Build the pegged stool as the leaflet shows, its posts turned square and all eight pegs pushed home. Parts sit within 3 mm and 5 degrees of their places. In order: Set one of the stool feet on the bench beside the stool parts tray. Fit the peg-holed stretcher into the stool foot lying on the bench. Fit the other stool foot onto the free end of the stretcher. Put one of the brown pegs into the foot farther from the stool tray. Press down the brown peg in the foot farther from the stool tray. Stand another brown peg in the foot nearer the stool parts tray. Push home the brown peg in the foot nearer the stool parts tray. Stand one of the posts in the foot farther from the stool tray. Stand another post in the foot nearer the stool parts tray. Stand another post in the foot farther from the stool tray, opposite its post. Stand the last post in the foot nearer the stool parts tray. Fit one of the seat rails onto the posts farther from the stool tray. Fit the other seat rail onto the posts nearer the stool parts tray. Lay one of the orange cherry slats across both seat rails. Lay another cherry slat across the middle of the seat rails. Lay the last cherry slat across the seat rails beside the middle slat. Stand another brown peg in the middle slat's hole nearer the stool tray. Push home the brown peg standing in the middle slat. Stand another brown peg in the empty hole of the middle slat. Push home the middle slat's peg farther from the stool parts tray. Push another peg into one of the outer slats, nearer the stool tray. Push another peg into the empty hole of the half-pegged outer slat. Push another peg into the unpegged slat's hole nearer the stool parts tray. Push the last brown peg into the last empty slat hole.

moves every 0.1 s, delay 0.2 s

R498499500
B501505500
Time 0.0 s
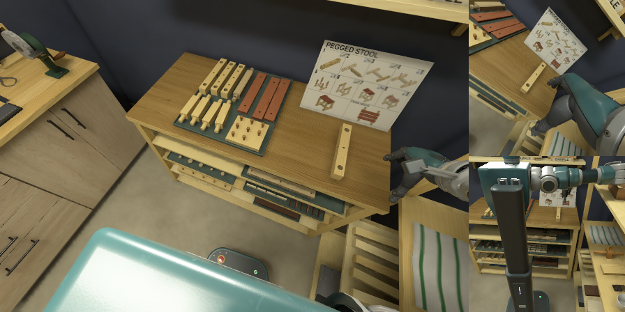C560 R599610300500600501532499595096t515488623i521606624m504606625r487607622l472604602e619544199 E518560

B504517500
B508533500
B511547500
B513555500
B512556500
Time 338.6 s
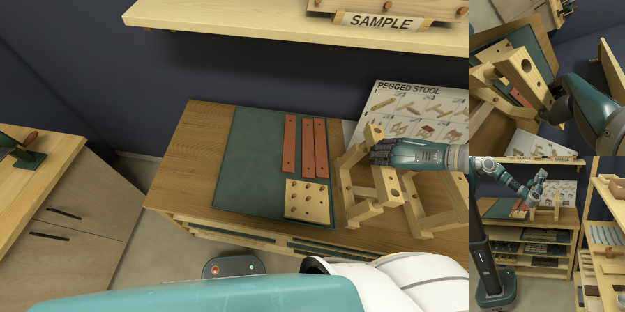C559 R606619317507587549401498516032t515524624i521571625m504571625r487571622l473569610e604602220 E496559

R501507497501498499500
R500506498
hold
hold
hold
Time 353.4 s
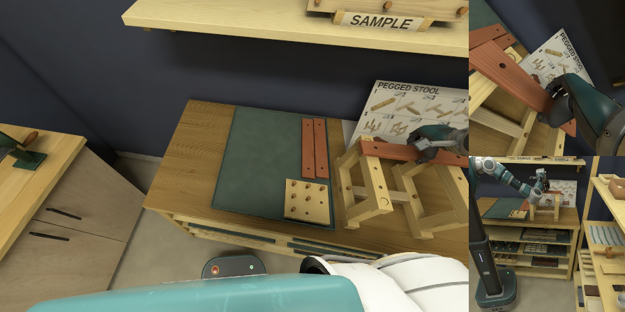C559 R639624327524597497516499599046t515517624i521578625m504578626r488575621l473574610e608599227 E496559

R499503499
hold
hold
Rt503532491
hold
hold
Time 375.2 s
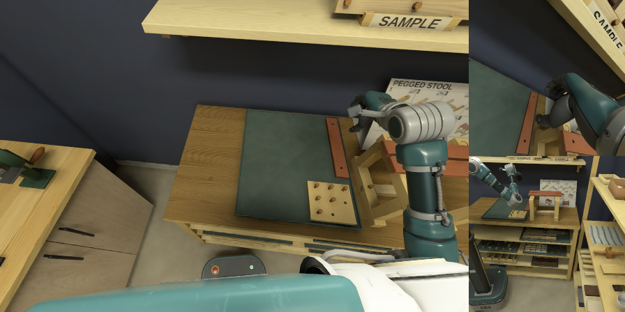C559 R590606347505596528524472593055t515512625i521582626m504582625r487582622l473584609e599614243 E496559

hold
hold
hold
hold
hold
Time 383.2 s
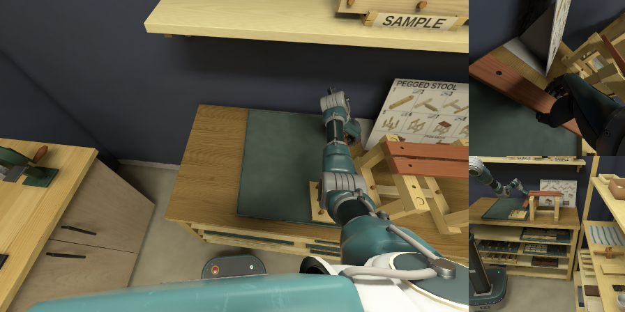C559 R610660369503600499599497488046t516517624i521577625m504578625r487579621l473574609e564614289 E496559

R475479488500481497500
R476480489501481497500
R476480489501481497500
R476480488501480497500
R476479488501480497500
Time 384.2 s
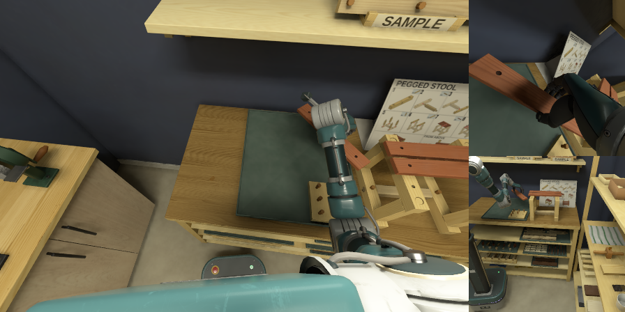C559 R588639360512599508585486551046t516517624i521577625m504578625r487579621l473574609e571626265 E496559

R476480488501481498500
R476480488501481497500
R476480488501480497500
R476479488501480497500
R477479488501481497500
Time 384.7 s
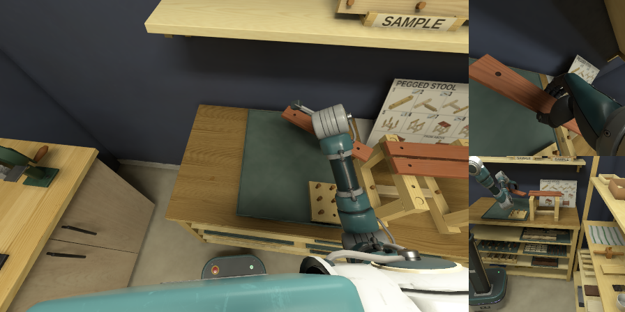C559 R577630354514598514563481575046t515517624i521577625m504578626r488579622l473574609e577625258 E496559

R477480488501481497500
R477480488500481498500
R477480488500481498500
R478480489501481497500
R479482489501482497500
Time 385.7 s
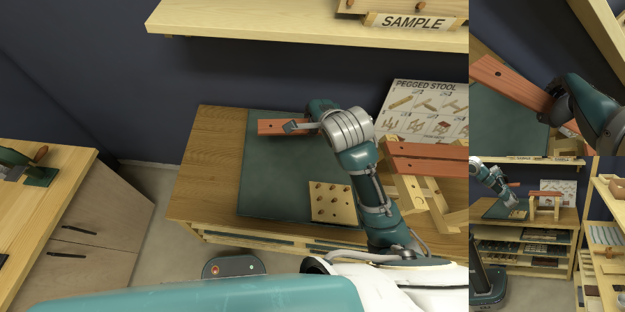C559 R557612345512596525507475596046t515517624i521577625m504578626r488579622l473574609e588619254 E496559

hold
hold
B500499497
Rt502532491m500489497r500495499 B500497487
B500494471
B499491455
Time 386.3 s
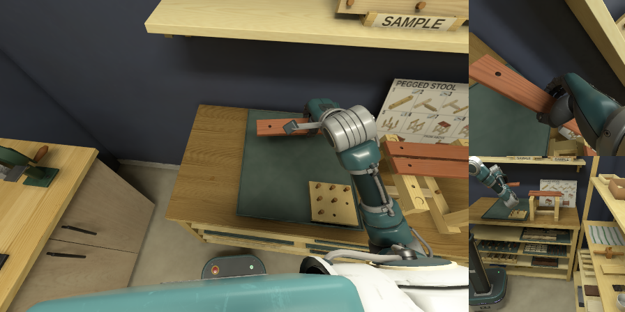C559 R556612345511596524505475597046t515517624i521577625m504578626r488579622l473574609e588619254 E496559

B499489442
B498487432
B498485425
B498484421
B498484422
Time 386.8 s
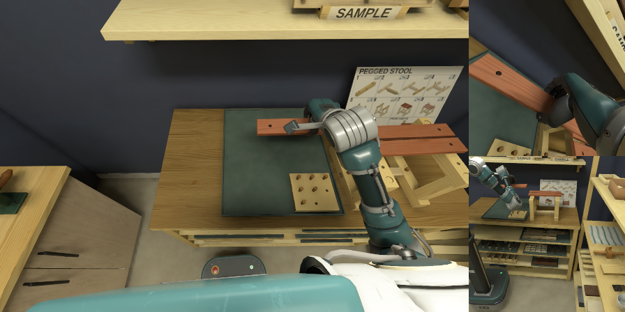C559 R557612345511596524505475597046t516516624i521577625m504578625r487578621l473574609e589619253 E496559

R498499499 B498485425
B498487432
B499489441
B499491453
Rt500532491 B500494467
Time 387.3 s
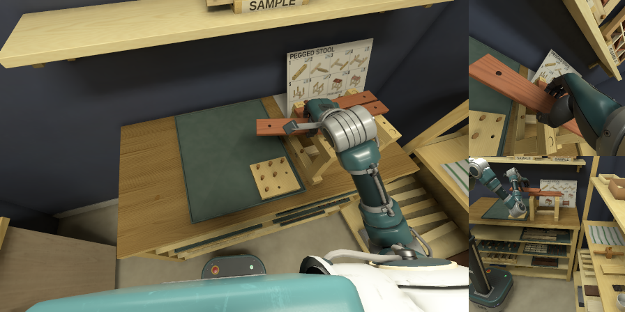C559 R556612345511596524505475597046t516516624i521577625m504578625r487578621l473574609e588619254 E496559

B500497483
hold
hold
hold
hold
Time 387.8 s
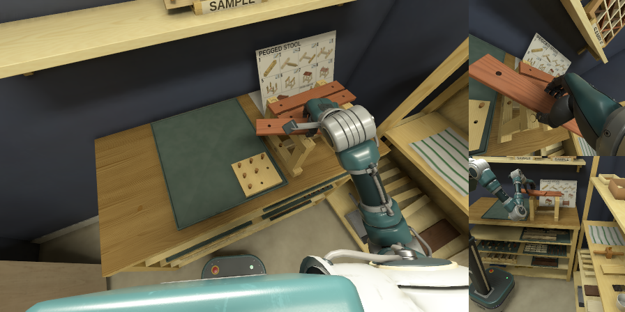C559 R556612345511596524505475597046t516516624i521577625m504578625r487578621l473574609e588619254 E496559

hold
R507500502500496501500
R516502507500492501500
R528504512500487502500
R535506514499483503500
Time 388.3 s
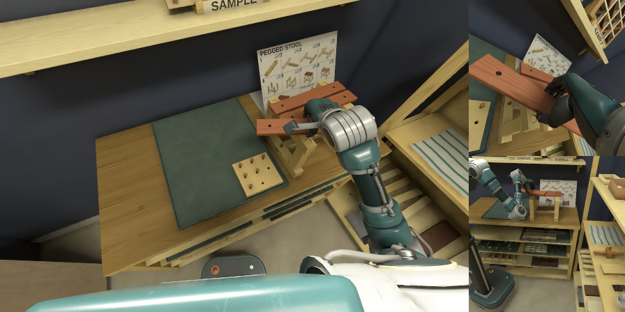C559 R557612346510596524504475597046t516516624i521577625m504578625r487578621l473574609e589619253 E496559

R539506516499481504500
R540505518500481504500
R539505519501482504500e517481501
R535506519501483503500e512485508
R523509518501487502500
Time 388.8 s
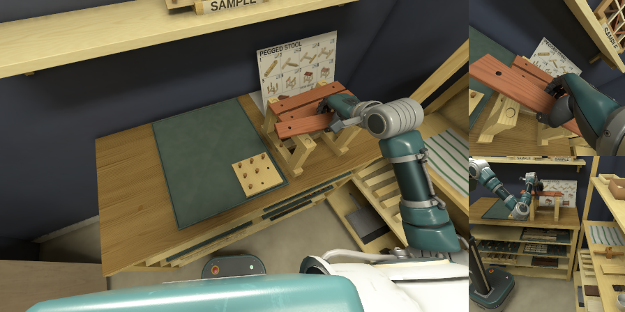C559 R573615353498597524477476594046t516516624i521577625m504578625r487578621l473574609e601609247 E496559

R511510516500492501500
R501507509
hold
Rt499532491i501483496
hold
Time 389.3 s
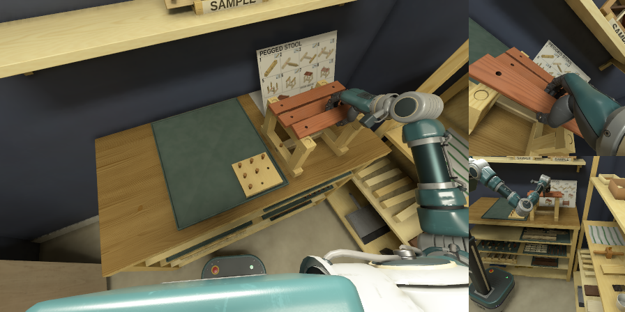C559 R584619362490597523460475588046t516516624i521577625m504578625r487578621l473574609e603605252 E496559

hold
hold
hold
hold
hold
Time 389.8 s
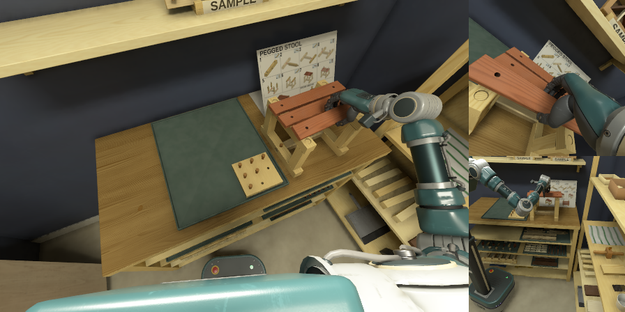C559 R583619362490597523461475588046t514516624i522577625m504578625r487579621l473574609e603605252 E496559

R498499498
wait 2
Rt502532491i499484497
hold
R499499499
R498500501500501500500
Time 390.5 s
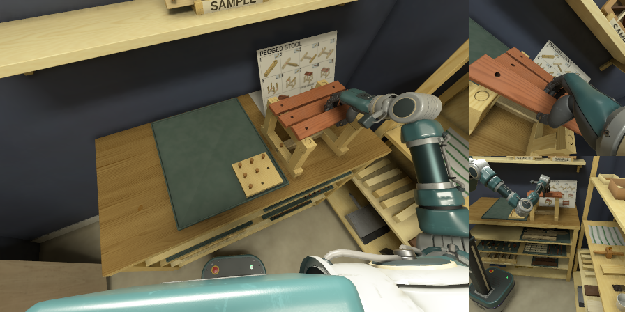C559 R583619362490597523461475588046t515516624i522577625m504578625r487579621l473574609e603605252 E496559

R497501503500502499500
R497503503501503499500
R498505501
hold
R499501499500501500500
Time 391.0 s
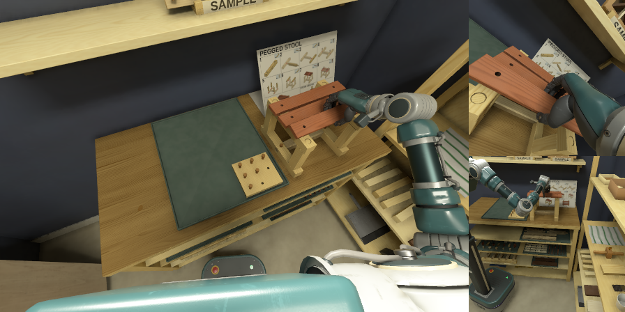C559 R583621363491597524463474589046t515516624i521577625m504578625r487579621l473574609e603605253 E496559

hold
hold
hold
R499501499500499500500
R499503499
R499504499
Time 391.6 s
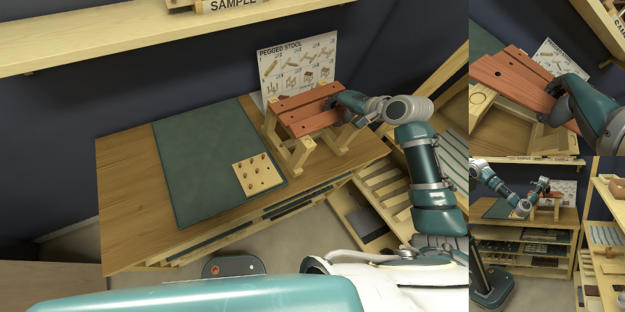C559 R583622363491597524464474590046t515516624i521577625m504578625r487579621l473574609e602606253 E496559

R499503498
hold
hold
hold
hold
hold
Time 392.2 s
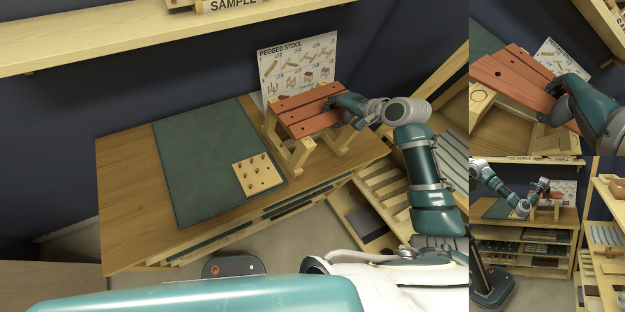C559 R583623363491597524463474589046t515516624i521577625m504578625r487579621l473574609e602607252 E496559

R499500499t501517497i500491499m500495499r500498500
Rt500499500i500499500m500499500r500499500
Ri500501500m500501500r500501500l500501500
Rt500499500i500502500m500502500r500502500l500502500
Rt500499500i500502500m500502500r500503500l500503500
Rt500498500i500503500m500503500r500503500l500504500
R499497499t500497500i500501500m500501500r500501500l500504500
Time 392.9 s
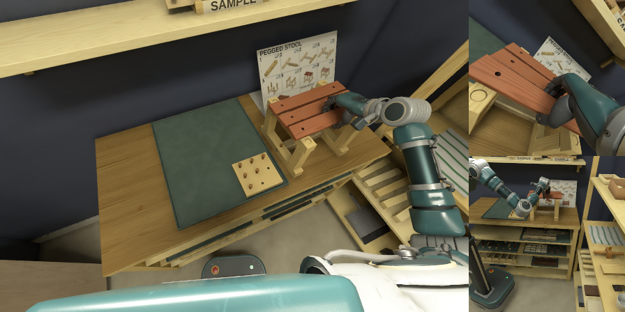C559 R583623363491597524463475589051t515514624i521579625m504580626r487580622l473574609e602607253 E496559

R498493499t500498500m500499500r500499500l500506500
R499490499t499500500m500499500l500505500
R499490499t500501500
R499490498t500502500
R498490498
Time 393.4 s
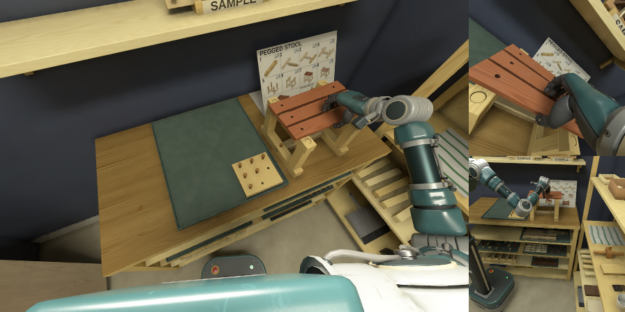C559 R583622363491597524463474589054t515511624i521581625m504581626r487581622l473582609e602606253 E496559

R499491499
hold
hold
hold
Rt500499500i499501500m500499499
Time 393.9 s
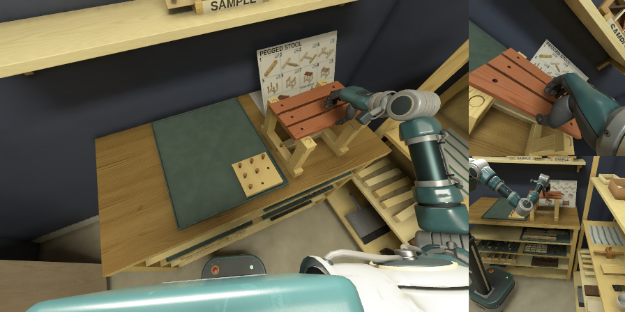C559 R583618363491597524463474589053t515513624i521581625m504581626r487581622l473583609e603605254 E496559

Rt500494501i498507501m500489495r500494498l500499500
Rt500485501i496516501m501471479r501474487l502483498
Rt500479499i495521499m502466460r502462468l506461483
Rt500481498i496517497m502476457r502468453l507458461
Rm501491474r502484462l504474457
Rm501498491l501495469
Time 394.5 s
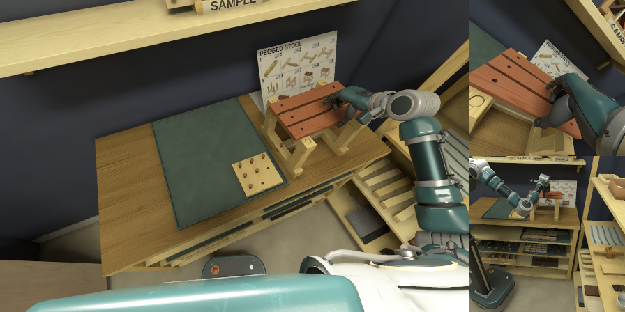C559 R583618363491597524463474589060t515499625i518597626m505552604r488555608l475563606e603605254 E496559

Rm500500496
Rr500500498
Rr500501496l500500498
R498499498t500506501i499498500m500500499
R492494493499500498500t500512501i499493500
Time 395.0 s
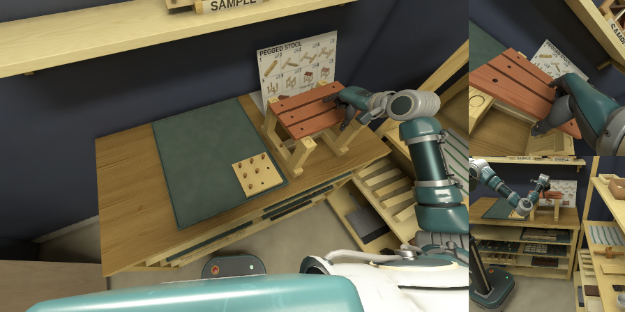C559 R583618363491597524463474589070t515488623i516602625m506543576r490539570l479539561e603605254 E496559

R484488487498501497500t500516501i500489500
R472481478497502494500t500513500
R463477472496503493500t500513500i500491499
R456479467495503492500t500514500i500488500
R453486465494503493500t500514500i500487500
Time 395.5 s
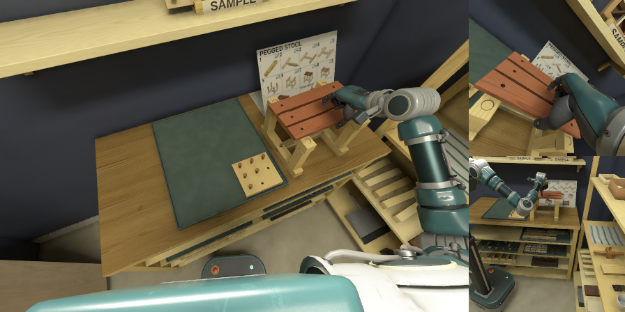C559 R578614359495597522463478590049t515503624i515591625m506543575r490540566l479539560e604603252 E496559

R451497465495502495500t500511500i500487500
R451507466495501497500t500509500i500488500
R452518468496500499500t500508500i500490500
R454525470496500500500t500502499i500495499m500500499
R457532472497500501500t500498500i500499500m500501500
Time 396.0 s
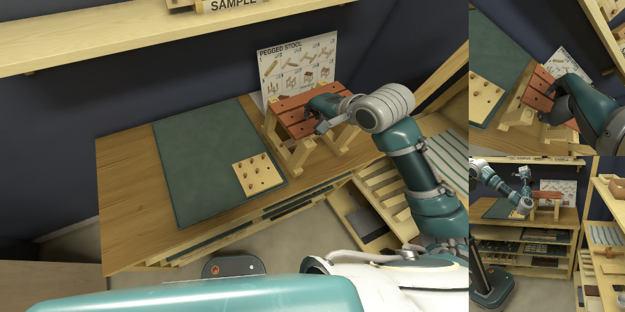C559 R556610342507599514466489593022t515521624i515573625m506543575r490540566l479539560e604603255 E496559

R460536475498499502500t500502500i500498500
R462540477498498503500t501509498i501491498m500500499r500500499l500500499
R463542478498499504500t500500501i499500500m500499500r499500500
R463543478499499504500t500501500i499500500r499500500
R464543479499499504500t501510498i501491498m500500499r500500498l500500499
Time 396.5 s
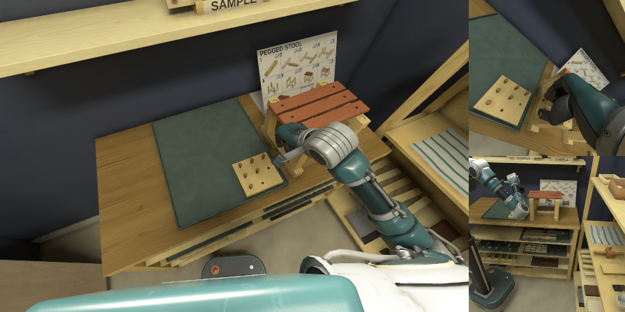C559 R535626330505599509465493594014t515527624i516566625m506544574r490540566l479539560e596614250 E496559

R466542480499499504500t500502500i500500501m500501500r501500500l501500500
R468541481499499504500t501511498i502491498m500500499r500501499l501500499
R474534484t499494501i499506501m500500501r500500501l500500501
R482526489500499502500i499505501l500500501
R491515494r500500501
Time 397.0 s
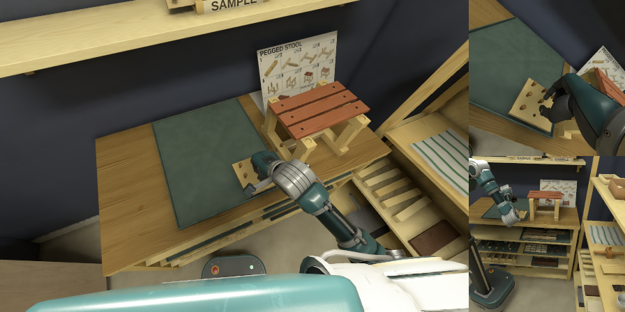C559 R518647321498600507465493593005t516533623i516562625m506544573r490540565l479539559e585623238 E496559

Rt500497501
R499501499
hold
hold
hold
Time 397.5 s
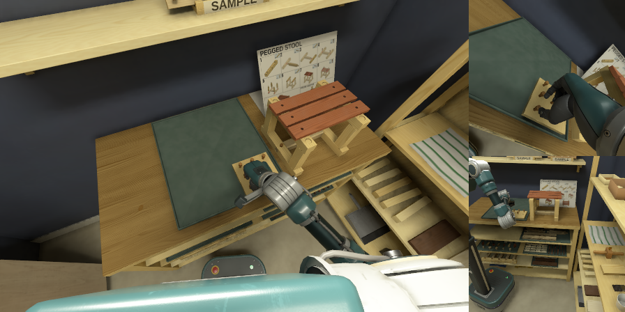C559 R513655318496600507464492593013t515527624i515566626m506543574r490540566l479539560e582625234 E496559

hold
hold
R500500500
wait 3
R501506501
R504512502500500499500
R505517503
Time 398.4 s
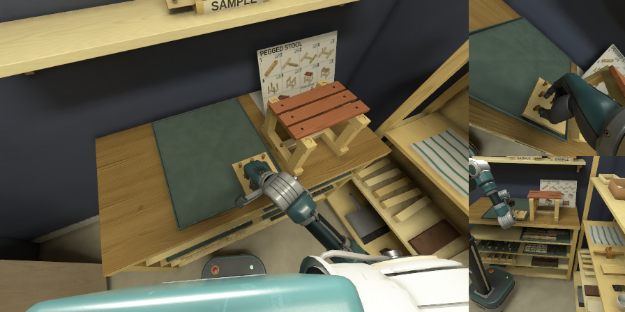C559 R513655318496600507464492593013t515527625i515566626m506543574r490540566l479539560e582625234 E496559

R504517503501500499500
R502516501
R501514499
R500512499
R499510500
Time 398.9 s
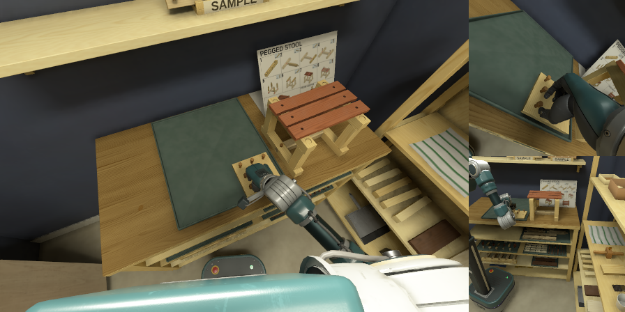C559 R516663320497600507464492593013t515527625i515566626m506543574r490540566l479539560e582625233 E496559

hold
R499502499
hold
Rt500506500i500494500
hold
Rt500506500i501494500
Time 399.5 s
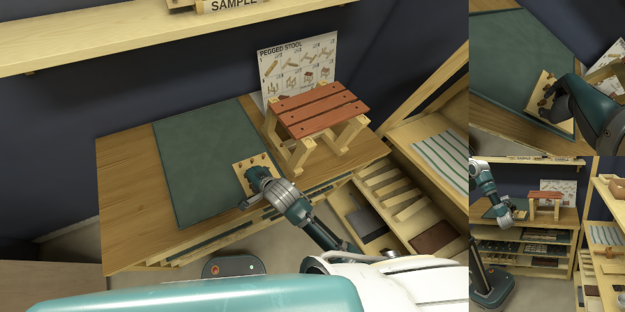C559 R516667320497600507464492593012t515528625i515566626m506543574r490540566l479539560e582625232 E496559

Rt500505500i501494500
Rt500505500i501494500
Rt501506498i501493498
Rt502518493i503481492m500500498r500500497l500500498
Rt503530486i505471485m500500497l501500497
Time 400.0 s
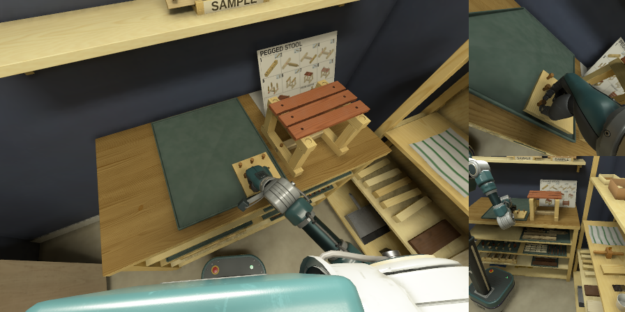C559 R516666320497600507464492593003t515534625i516559627m506543574r490540566l479539560e582625232 E496559

Rt504533484i506469483m500500497r500500497
Rt504533484i506468483m500500497r500500497l501501497
Rm500500497r500500497
Rm500500497r500500497l500500498
Rm500500497r500500497l500500498
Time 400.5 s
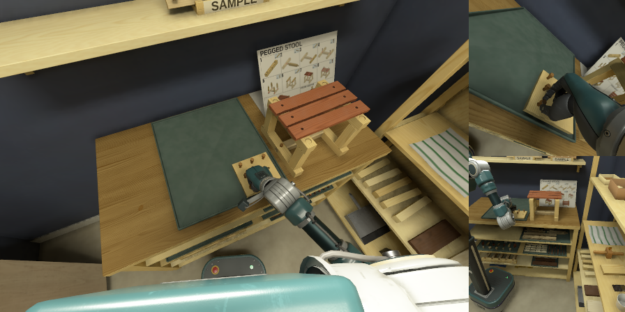C559 R516667320497600507464492593000t515536624i516557626m506544570r490540562l479540556e582625232 E496559

R499498499
R499488499m500500497r500501497l500501498
R499477500
R501467503m500500497l500501498
R505461507
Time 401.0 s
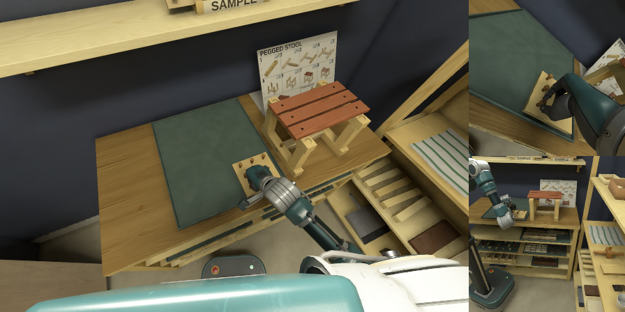C559 R516664320497600507464492593000t515536624i516558626m506544566r490540558l479540553e582625232 E496559

R511457517501499500500m500501498r500501499l500501499
R518456526501498501500
R522456531501497501500
R523456532501497501500t505532485r499502499
R523456532502498501500
